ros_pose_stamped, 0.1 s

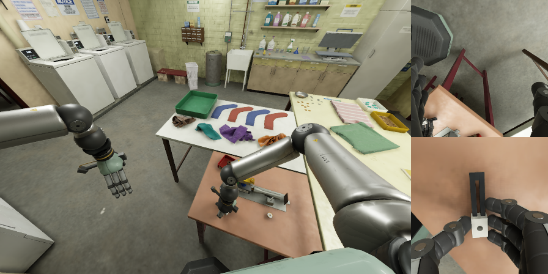R 376 -154 890, 3 -4 -100, 63 -77 5, 16, tips 0 -18 144, 23 15 146, 0 16 147, -23 15 146. L 497 284 1132, 1 -1 -100, 97 26 1, 126, tips 0 76 145, 23 -74 147, 0 -74 147, -23 -74 147. Base. Camera 138 -12 1655, 72 -12 -69, -16 -99 0
right_pose: {position: {x: 0.3761, y: -0.1539, z: 0.8897}, orientation: {x: 0.941, y: 0.337, z: 0.008, w: 0.021}}
right_gripper: {position: 0.0163}
right_thumb: {thumb_x: 0.0000, thumb_y: -0.0176, thumb_z: 0.1445}
right_index: {index_x: 0.0230, index_y: 0.0151, index_z: 0.1464}
right_middle: {middle_x: 0.0000, middle_y: 0.0163, middle_z: 0.1466}
right_ring: {ring_x: -0.0230, ring_y: 0.0153, ring_z: 0.1460}
left_pose: {position: {x: 0.4971, y: 0.2842, z: 1.1323}, orientation: {x: 0.610, y: 0.793, z: 0.000, w: 0.005}}
left_gripper: {position: 0.1261}
left_thumb: {thumb_x: 0.0000, thumb_y: 0.0757, thumb_z: 0.1449}
left_index: {index_x: 0.0230, index_y: -0.0741, index_z: 0.1465}
left_middle: {middle_x: 0.0000, middle_y: -0.0741, middle_z: 0.1465}
left_ring: {ring_x: -0.0230, ring_y: -0.0741, ring_z: 0.1465}
base: {forward: 0.0000, left: 0.0000, turn_left: 0.000}

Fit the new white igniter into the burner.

right_pose: {position: {x: 0.3758, y: -0.1535, z: 0.9007}, orientation: {x: 0.941, y: 0.337, z: 0.007, w: 0.021}}
right_gripper: {position: 0.0017}
right_thumb: {thumb_x: 0.0000, thumb_y: -0.0139, thumb_z: 0.1431}
right_index: {index_x: 0.0230, index_y: 0.0126, index_z: 0.1457}
right_middle: {middle_x: 0.0000, middle_y: 0.0127, middle_z: 0.1457}
right_ring: {ring_x: -0.0230, ring_y: 0.0122, ring_z: 0.1452}
left_pose: {position: {x: 0.4971, y: 0.2842, z: 1.1323}, orientation: {x: 0.610, y: 0.793, z: 0.001, w: 0.005}}
